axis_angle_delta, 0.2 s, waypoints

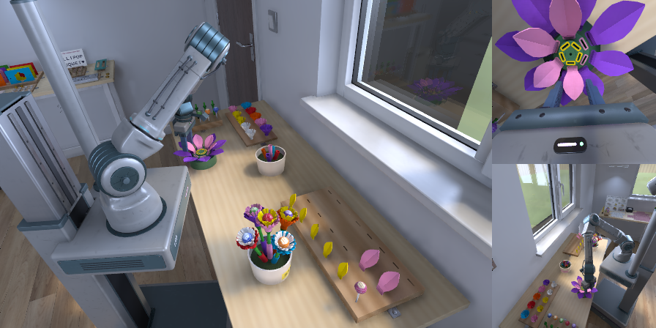R 124 448 57, -9 2 -100, -21 -98 0, 45. Base. Camera 410 -601 704, -4 81 -59, 100 -1 -9

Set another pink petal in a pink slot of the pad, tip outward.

position: 0.0 0.0 0.2; rotation: -0.01 -0.98 0.19 0.1
base: 0.0 0.0 0.0
